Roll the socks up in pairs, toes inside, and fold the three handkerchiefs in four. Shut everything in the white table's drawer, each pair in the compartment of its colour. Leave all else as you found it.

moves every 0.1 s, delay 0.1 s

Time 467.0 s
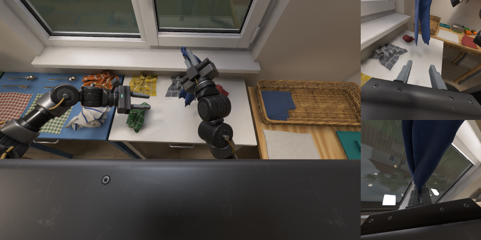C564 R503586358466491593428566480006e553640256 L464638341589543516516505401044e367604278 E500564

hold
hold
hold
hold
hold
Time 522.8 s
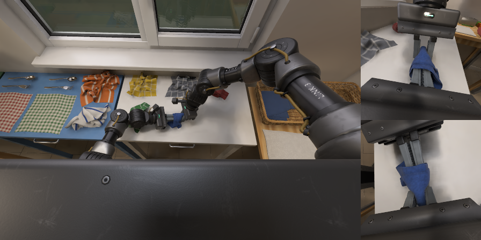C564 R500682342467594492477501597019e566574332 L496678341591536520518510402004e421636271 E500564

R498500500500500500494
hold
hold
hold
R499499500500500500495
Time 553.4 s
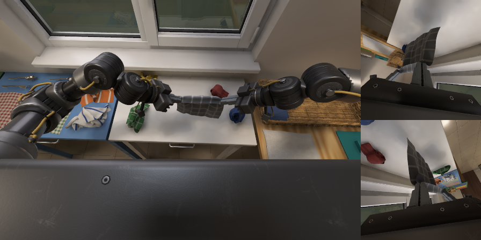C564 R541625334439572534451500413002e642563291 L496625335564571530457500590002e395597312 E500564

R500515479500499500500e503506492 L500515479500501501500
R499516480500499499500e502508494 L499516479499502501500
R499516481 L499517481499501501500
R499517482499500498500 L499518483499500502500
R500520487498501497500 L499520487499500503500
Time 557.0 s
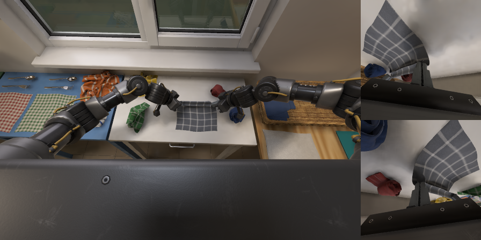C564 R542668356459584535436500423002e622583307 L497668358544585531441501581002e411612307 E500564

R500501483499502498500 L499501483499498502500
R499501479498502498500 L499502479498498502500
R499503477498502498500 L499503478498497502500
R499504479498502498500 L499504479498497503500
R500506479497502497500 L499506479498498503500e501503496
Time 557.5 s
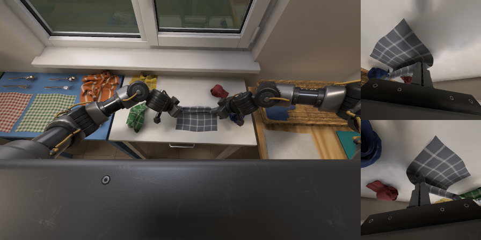C564 R542669346463587533433500426002e623583305 L497669348539587531438500578002e410614304 E500564

R500508479497502497500 L500508479498498503500
R499509479497502497500 L499509480498498503500
R499510480497502497500 L499510480497498503500
R499511481497502497500 L499511481497498503500
R500513482497502497500 L500513481497498503500
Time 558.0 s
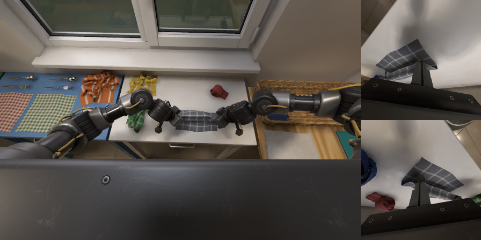C564 R541674335468590530431500428002e622586304 L496674337533590528435500576002e412617301 E500564

R500515483497502497500 L500515483497497503500
R499515485498503497500e493508502 L500516486497497503500
R499513490498503498500 L500514490498498503500
R499510495 L500510494499498502500
R500506498499501499500
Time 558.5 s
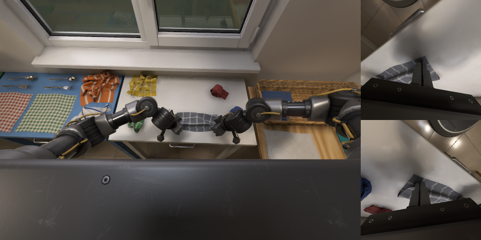C564 R541681328474593527427500431002e619590305 L497681330527593526432500573002e415621298 E500564

L500502499
hold
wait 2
R500501500500500500512 L499500501500500500512
R499502500501500500526 L499500501500501499526
hold
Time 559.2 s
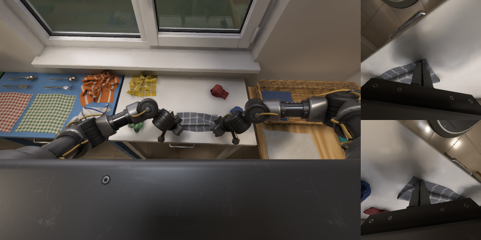C564 R541682328474593527427500432002e618591304 L497682329527593526431500573002e415622297 E500564

L500499499500500500500
L500499499
R500499500 L500499500
R500495500 L500496500
R501490500 L499491500
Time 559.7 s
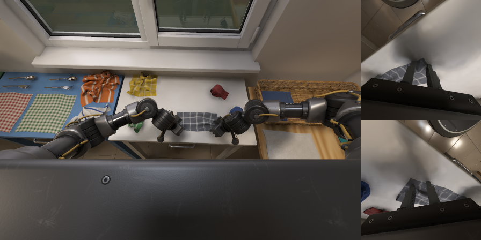C564 R541682328474593528427500432028e618591304 L496682329528593525432500573028e415622297 E500564

R504482498500499500503 L496482498500500500503
R507475497 L492475497e497487515
R510472497 L490471498e493476526
R511473498 L489473500e492471529
R508483500 L492484500e495480519
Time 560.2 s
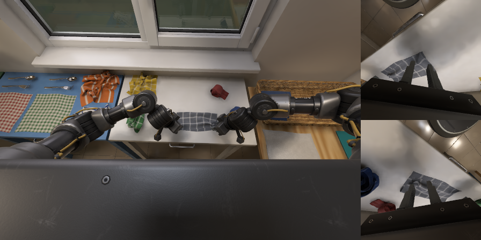C564 R544672327474592528428500431031e622585305 L493672329528592526431500573031e413616303 E500564

L496494500
R500500500
hold
hold
hold
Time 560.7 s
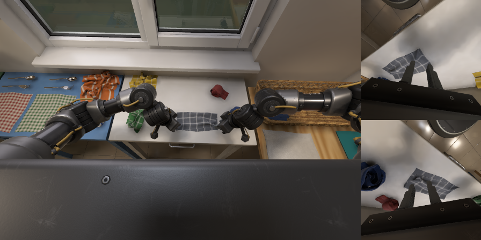C564 R546668327474593527428500431031e624582305 L491668328527593526431500573031e412611308 E500564

hold
R499500500
L500500500
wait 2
R500501501500504500495 L499500502501503499500
R499503502500507500489 L499501504501507498497e486496500
R498505504500510500500 L497501505502510497500
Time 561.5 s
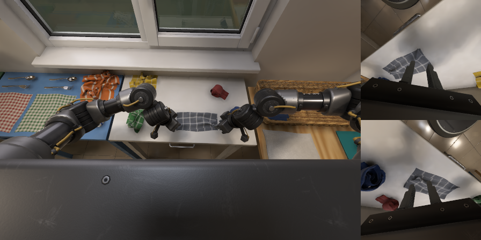C564 R545668327475593528426500433031e623582305 L491668329528592526433500574031e411611307 E500564

R498506505500513500484 L497501507502512496500
R498507505499513500500 L497503507502513495500
R499507504499513500495 L498504507503513495500
R499507505500514500500 L499504507503513495500
R499507505500514500492 L499504507503513495500
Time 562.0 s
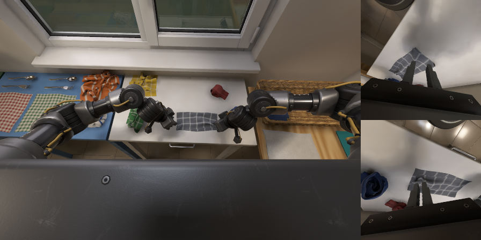C564 R545671329481593532413500450008e619586307 L490669332539589521450501587028e402610304 E500564

R499508505500513500500e487505507 L500504506503513495497
R500508504500512499500 L500505506503513495500
R499507504500509499500 L501505505502513495500
R498508503500505500500 L502506505501513495500
R498508503 L503507505501513495500
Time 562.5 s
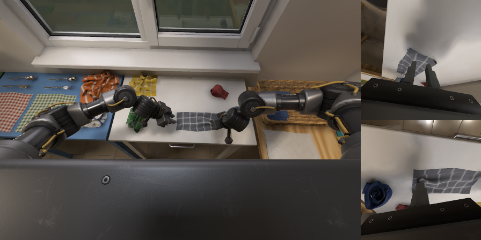C564 R544675332490593535404500471000e613589310 L490672336552584514473500596025e397610302 E500564

R499508503 L503508504501513494500
R498508504 L503509504501513494500
R498508503 L503510504501512494500
R498507502 L503508504500510496500
R499505501 L502505502500507497500
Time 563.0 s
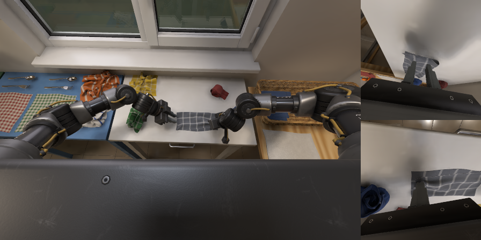C564 R543680334490593536404500472000e611592309 L492676338562578502497500600025e398609304 E500564

L502503501
hold
hold
hold
hold
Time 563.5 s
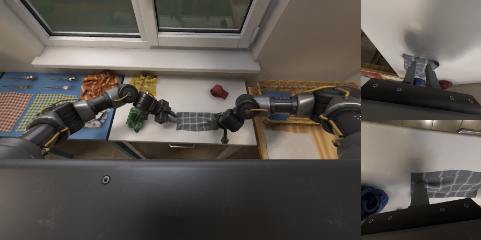C564 R543681334490593536404500472000e611593309 L493678339564577498503500600025e400609305 E500564

hold
R500501500
R500502500
R500503500
R500503500
R500504500
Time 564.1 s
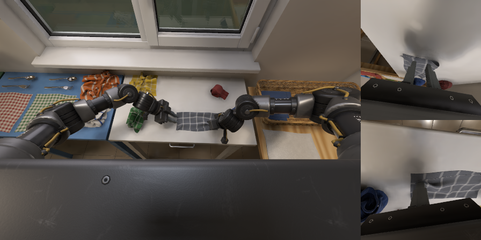C564 R543682334490593536404500472000e611593309 L493678339564577498503500600025e400609305 E500564

hold
R500500500
R500500500
R500500500
hold
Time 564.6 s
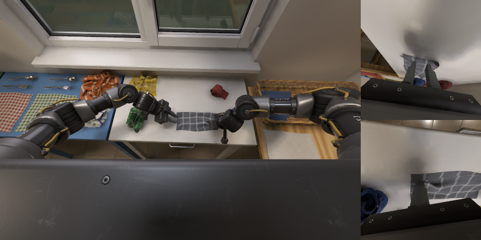C564 R543682334490593536404500472000e611593308 L493678339564577498503500600025e400609305 E500564

hold
hold
R501500497
R501500494
R502500492
R502500492
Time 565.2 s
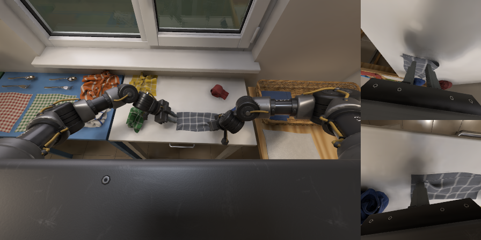C564 R543682332490593536404500472000e611593308 L493678339564577498503500600025e400609305 E500564

R502500492
R501500492
R501500493
R502500494
R502500496
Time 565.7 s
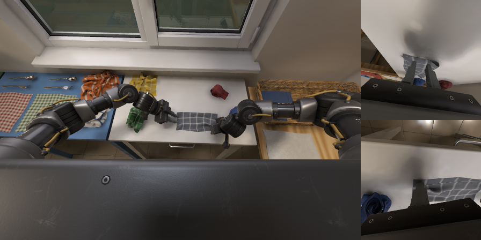C564 R544682329490593536404500472000e613594306 L493678339564577498503500600025e400609305 E500564

hold
hold
hold
R503494499
R506487498
